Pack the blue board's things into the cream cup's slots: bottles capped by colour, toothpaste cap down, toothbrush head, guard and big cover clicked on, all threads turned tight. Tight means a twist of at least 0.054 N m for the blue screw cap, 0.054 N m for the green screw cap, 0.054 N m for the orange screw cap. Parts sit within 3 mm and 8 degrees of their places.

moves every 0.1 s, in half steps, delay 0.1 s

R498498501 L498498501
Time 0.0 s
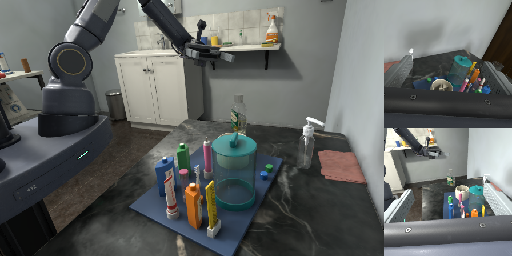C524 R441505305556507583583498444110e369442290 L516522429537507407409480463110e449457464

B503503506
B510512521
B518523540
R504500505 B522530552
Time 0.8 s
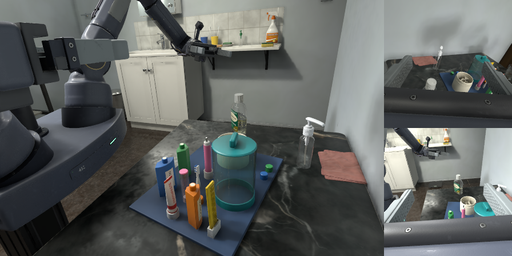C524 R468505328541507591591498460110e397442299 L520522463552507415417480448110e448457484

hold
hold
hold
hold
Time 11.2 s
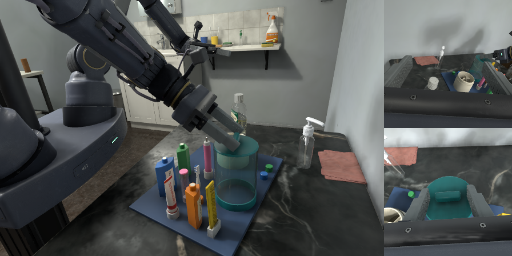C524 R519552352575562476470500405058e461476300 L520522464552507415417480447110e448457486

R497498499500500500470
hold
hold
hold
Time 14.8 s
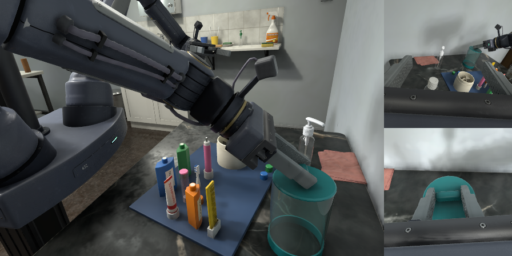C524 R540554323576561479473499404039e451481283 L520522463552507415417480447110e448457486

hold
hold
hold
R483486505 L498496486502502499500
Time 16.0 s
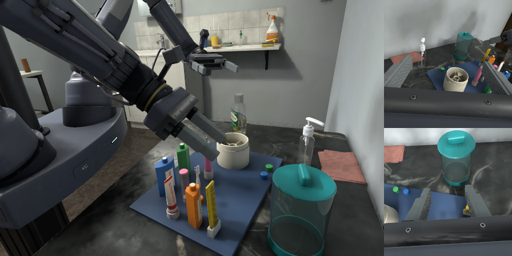C524 R506551342574562475467500405052e451472290 L520534430539516409409491460110e455458481

R382514575502508504500 L498552385514516496500
R382516575502508504500 L498554390514516496500
R380516576499508503500e566506657 L497558392513514494500
R410524559499506503500e535490651 L497566418509510496500
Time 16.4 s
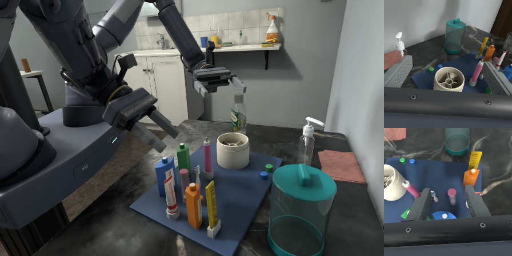C524 R482554357571564472463501407052e464475309 L520546406529523407405497469110e466463477

R457540532499506503500e519498605 L497578449506506498500
R495540509501504502500 L499582478504502498500
R504522500 L499578492
L497556499
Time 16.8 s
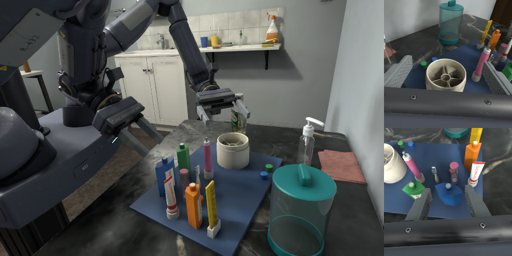C524 R474561363570565469460500408052e470475331 L520562396526526407404500474110e478475475

R497500499 L496528502
hold
hold
hold
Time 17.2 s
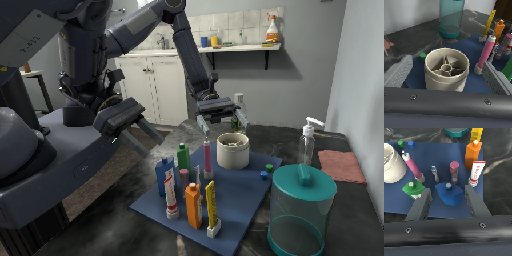C524 R474561363570565469460500408052e471476331 L520568397526526407404500473110e481482475

hold
hold
L499496498
hold
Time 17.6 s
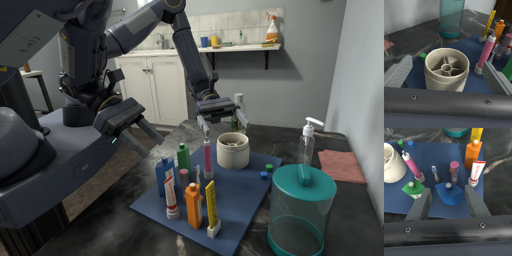C524 R474561363570565469460500408052e471476331 L520567397526526407404500473110e481481475

L497496499
hold
hold
R497500499500500500476
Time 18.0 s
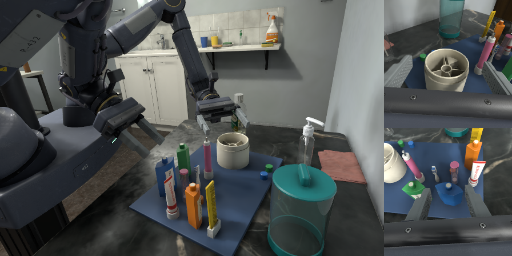C524 R474561363570565469460500408052e471476331 L520567397526526407404500473110e481481475

hold
hold
hold
hold
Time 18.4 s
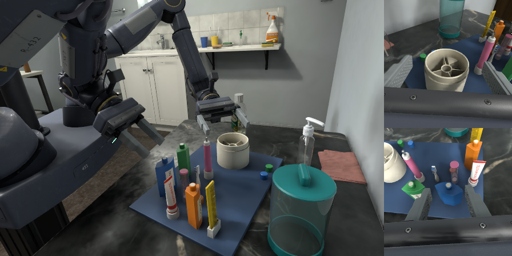C524 R474561363570565469460500408046e471476332 L520567397526526407404500473110e481481475

hold
R501500497 L498502496
R510508493 L503518486
R523520488 L506534473
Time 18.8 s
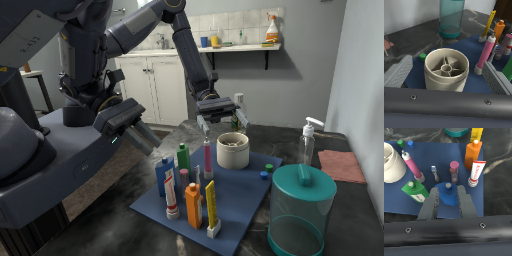C524 R475561363570565469460500408028e471476331 L520568396526526407404500473110e481481475

R529526485 L507544466
R526524484 L506544465
R515514489 L506544465
L506540469
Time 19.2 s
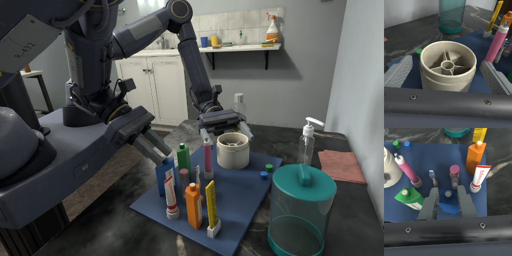C524 R480566360570565469460500408028e472479328 L522577390526526407404500473110e486490473

L504526479
R498498501
L497500499
hold
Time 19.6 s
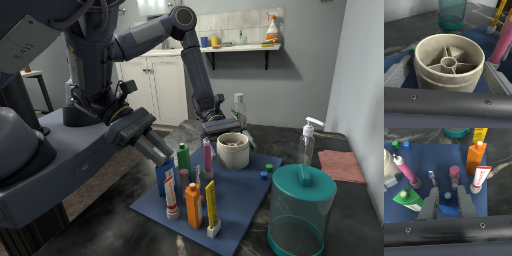C524 R481566360570565469460500408028e472479327 L523581386526526407404500473110e490496471

hold
hold
R497500499500500500478 L497498499500500500471
hold
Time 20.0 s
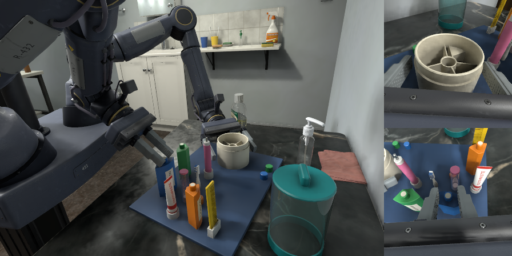C524 R481566360570565469460500408028e472479327 L523581386526526407404500473110e490496471

hold
hold
hold
hold
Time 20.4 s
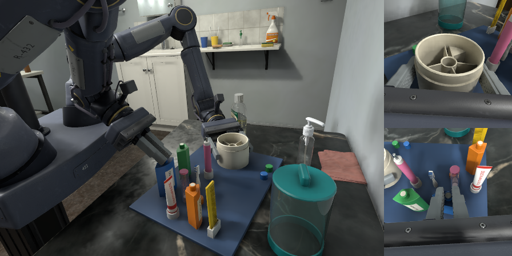C524 R481567360570565469460500408012e472479327 L523581386526526407404500473089e490496471

R498478501
R498444501
R499414498e448430460
R500400500e435424450
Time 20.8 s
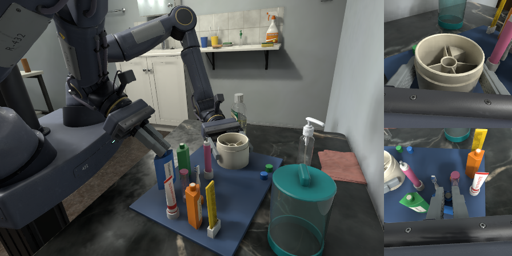C524 R481559360570565469460500408012e469474325 L523581386526526407404500473089e490496471

R508396503500498500500e428430449
R520396511499494498500e424438450
R539408520499488498500e438456457
R558422534500482500500e459476466
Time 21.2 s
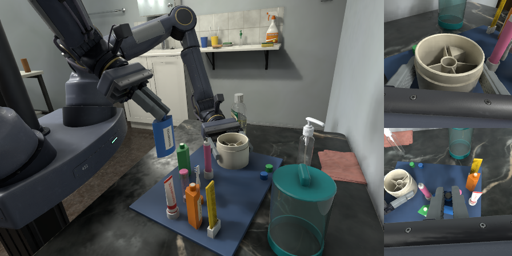C524 R484538362571565471462500407012e454460315 L523581386526526407404500473089e490496471

R577444543500476500500e488498477
R590466551501472497500e511516486
R596484554501470497500e526528495
R598494555500470500500e537536499
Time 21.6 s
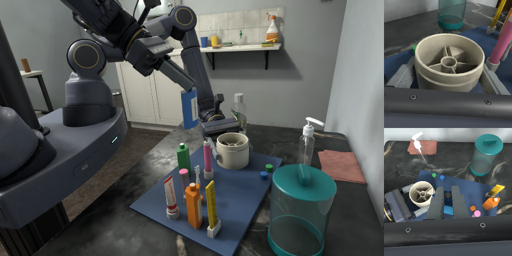C524 R500528371574565484479500402012e450458310 L523581386526526407404500473089e490496471

R598500555500468500500 L500498500
R596504554501468497500
R588518551501472497500
R573540542499476498500
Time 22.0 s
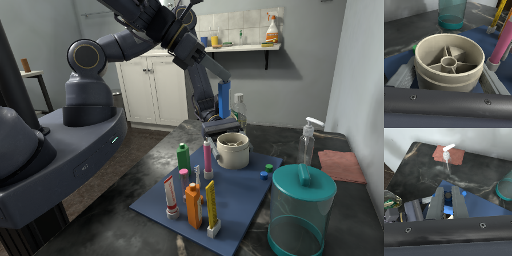C524 R521528383576565500500500400012e458465310 L523581386526526407404500473089e490496471

R548560531500482500500
R522574516
R505564507
R498534501500498500500
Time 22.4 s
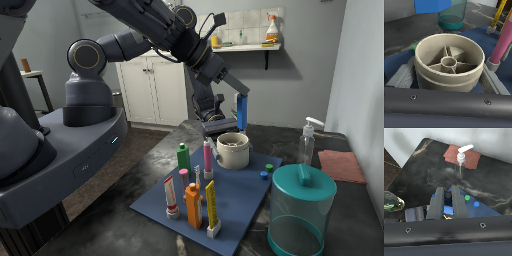C524 R530541389576565508510500401012e466474313 L523581386526526407404500473089e490496471

hold
hold
hold
R496508502502502499500e508514499
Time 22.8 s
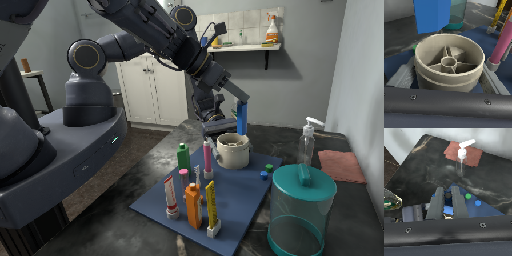C524 R530543389575565508511500401012e467477313 L523581386526526407404500473089e490496471

R496516502
R496530502502502499500
R497536499
R497536499
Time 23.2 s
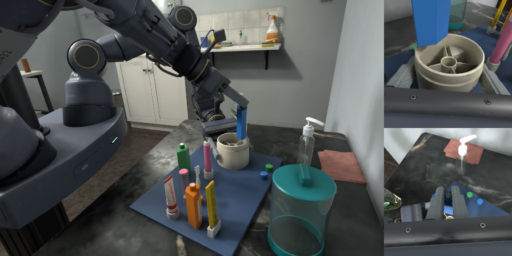C524 R530548389576565508510501400012e469480314 L523581386526526407404500473089e490496471

R499530498
R499528498
R499526498
R497516499
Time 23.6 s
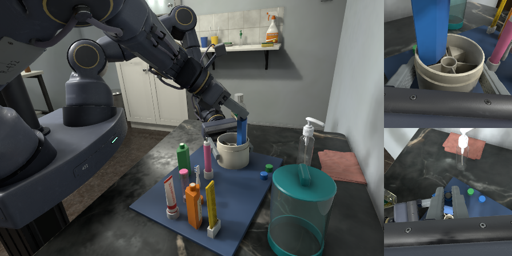C524 R530555389576565508510501400012e471484314 L523581386526526407404500473089e490496471

hold
hold
hold
R497516499
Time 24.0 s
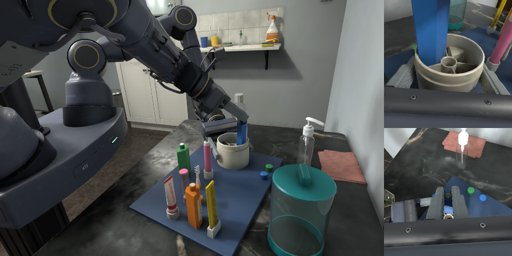C524 R530556389576565508509501400012e472485315 L523581386526526407404500473089e490496471

R498534501
R497546499
R497544499
R497526499
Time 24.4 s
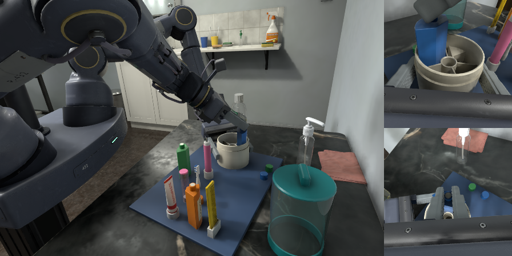C524 R530564389576565508509501400012e474489316 L523581386526526407404500473089e490496471

hold
hold
R497500499500500500516
hold
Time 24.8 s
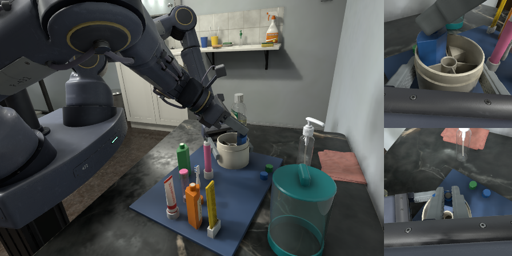C524 R530566389576564508509501400012e475491316 L523581386526526407404500473089e490496471

hold
hold
hold
hold
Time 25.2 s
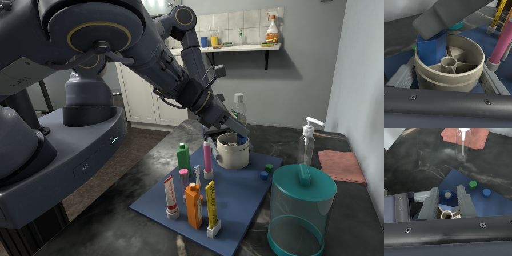C524 R530566389576564508509501400028e475491316 L523581386526526407404500473089e490496471

R495496498
R472478497
R449458494501500502500
R439448490497496512500
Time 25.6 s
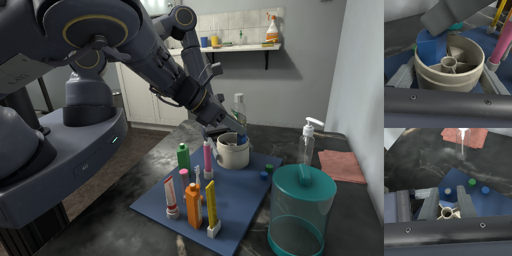C524 R527563389576565508510501400028e474490316 L523581386526526407404500473089e490496471

R434454483492492527500e462444468
R427468477489486544500e460450463
R416482473486480558500e461460460
R414486472486478563500e470476465
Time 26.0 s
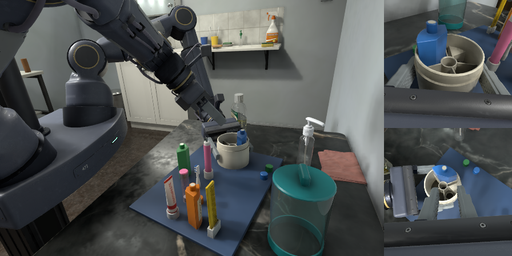C524 R512555385559580508517498401028e467479310 L523581386526526407404500473089e490496471

R411488471485476565500e484496472
R411494471484476564500e498512481
R411504471486478563500e510524489
R437532480489484546500e521536498
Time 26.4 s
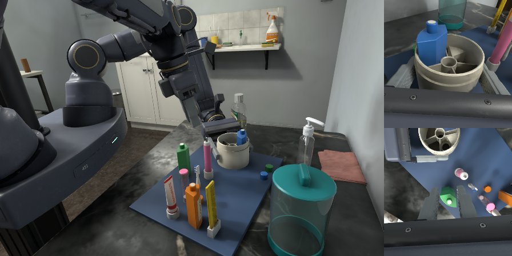C524 R494554379517599504534498406028e463476304 L523581386526526407404500473089e490496471

R467556488493492525500
R487546495
R495518498
hold
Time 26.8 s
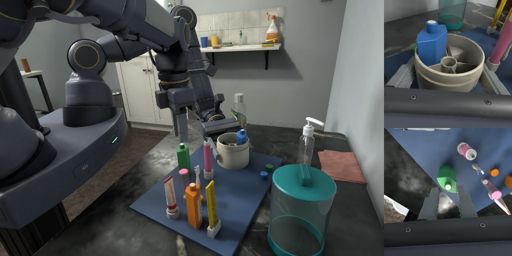C524 R488562376501600500539500408028e467482304 L523581386526526407404500473089e490496471

hold
hold
hold
R500522500501500502500
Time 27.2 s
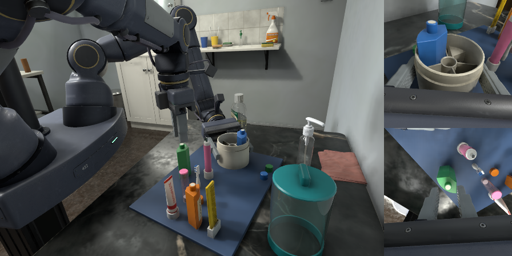C524 R488562376501600500539500408028e467482304 L523581386526526407404500473089e490496471

R500542500
R498536501
R497512499
hold
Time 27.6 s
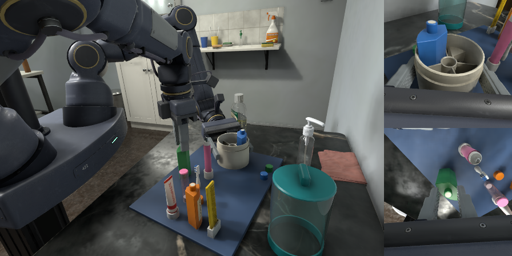C524 R488568377500600500539500408028e468486305 L523581386526526407404500473089e490496471

hold
R498498501500498500479
hold
R498498501500500500500
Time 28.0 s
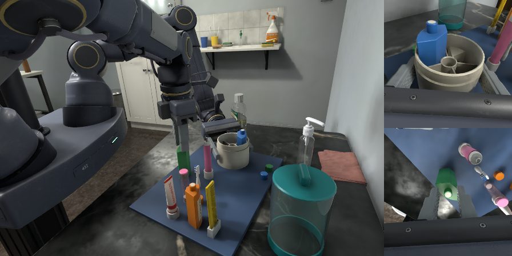C524 R488568377500600500540500408028e468486305 L523581386526526407404500473089e490496471

hold
hold
R499500498
hold
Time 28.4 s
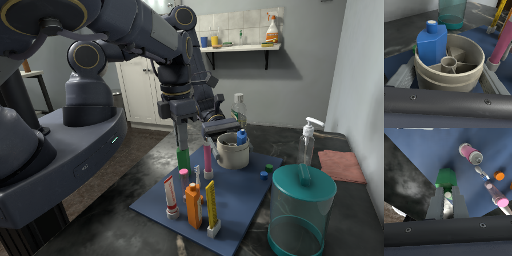C524 R488568377500600500540500408012e469486305 L523581386526526407404500473089e490496471

hold
R497492499
R500460500
R503424501500504500500e481466497
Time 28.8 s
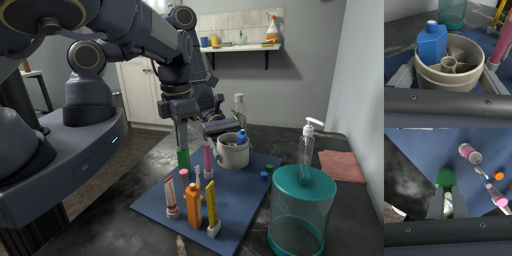C524 R488567376499600500539500408012e468485305 L523581386526526407404500473089e490496471

R515402509500518500500e483462505
R532402519500538500500
R558416534500564500500
R576440545500584500500
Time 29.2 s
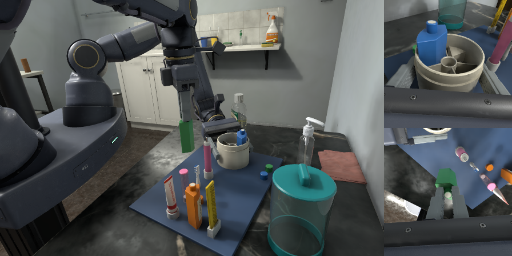C524 R493548379499600501521501402012e465478306 L523581386526526407404500473089e490496471

R590452552500596500500
R592460552499598498500e527504587
R592468552499600498500
R583484547499592498500
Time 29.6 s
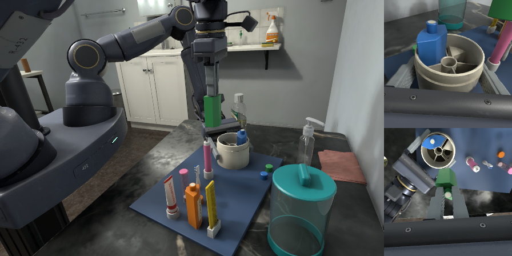C524 R512539390499600500455500411012e469475322 L523581386526526407404500473089e490496471

R560520533499566498500
R529554516499532498500
R508548503
hold
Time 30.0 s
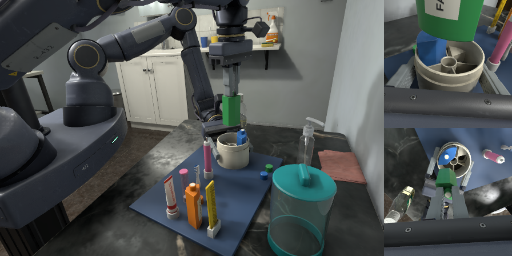C524 R523544397499600500424499435012e473480335 L523581386526526407404500473089e490496471

R498500496501500497500
hold
R497498499500500500500
hold
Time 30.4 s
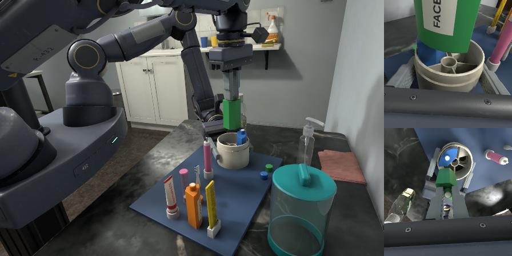C524 R523545396501600500424501435012e473481335 L523581386526526407404500473089e490496471

R497498499
hold
hold
R498498496
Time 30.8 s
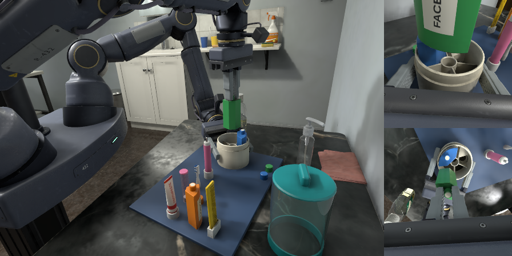C524 R523545396500600500424500435012e473481335 L523581386526526407404500473089e490496471

hold
hold
hold
R497506499
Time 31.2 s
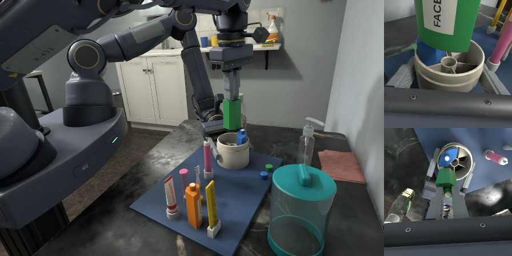C524 R523545396500600500424500435012e473481335 L523581386526526407404500473089e490496471

R497516499502498499500
R497530499
R497536499
R497536499
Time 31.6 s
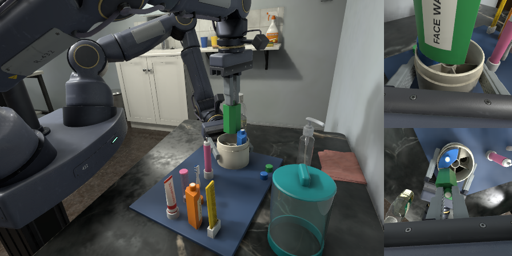C524 R523550396500600501424501435012e474482334 L523581386526526407404500473089e490496471

R498530501
R498526501
R498524501
R497512499
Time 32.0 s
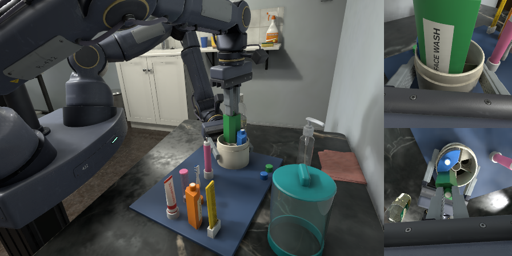C524 R523556397500600501424501435012e475485334 L523581386526526407404500473089e490496471

hold
R497498499
hold
hold
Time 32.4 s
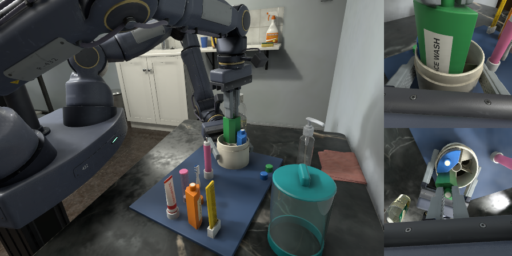C524 R523558397500600501424501435012e476486334 L523581386526526407404500473089e490496471

hold
R499516498
R499536498
R497546499
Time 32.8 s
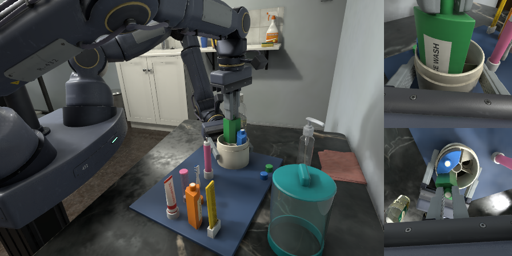C524 R523560397500600501424501435012e476486334 L523581386526526407404500473089e490496471

R497542499
R497526499
hold
hold
